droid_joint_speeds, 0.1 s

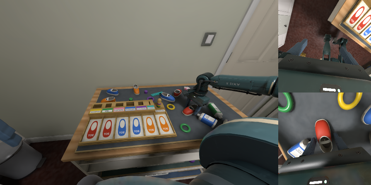R joints 15 98 -31 102 -85 73 -79, 345 -513 38, 0 1 -100, 100 -4 0, 59. L joints 119 62 -89 124 117 -104 66, 329 237 252, 0 0 -100, 0 -100 0, 110. Torso joints 332. Base. Camera 109 -37 466, 73 -35 -58, -43 -90 0

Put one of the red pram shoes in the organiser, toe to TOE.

[0.00, 0.00, 0.00, 0.00, 0.00, 0.00, 0.00, 0.52, 0.00, 0.00, 0.00, 0.00, 0.00, 0.00, 0.00, 0.00, 0.000, 0.000, 0.000, 0.00]
